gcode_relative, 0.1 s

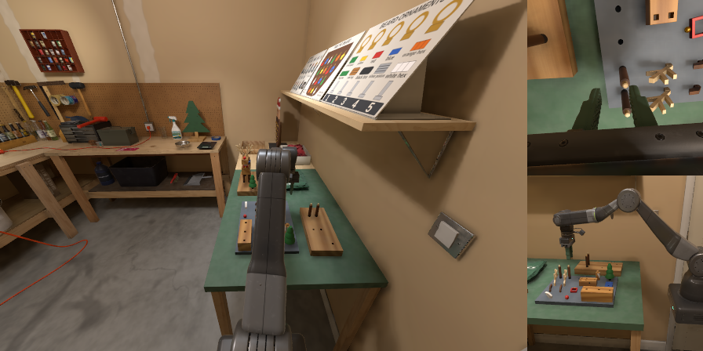R 739 -146 152, -1 0 -100, 0 100 0, 34. Base. Camera -75 -2 693, 88 -2 -47, -2 -100 0

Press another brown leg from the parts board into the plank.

G91 G1 X1.6 Y4.3 Z-3.7 A0.1 B0.1 C0.0 S33.8
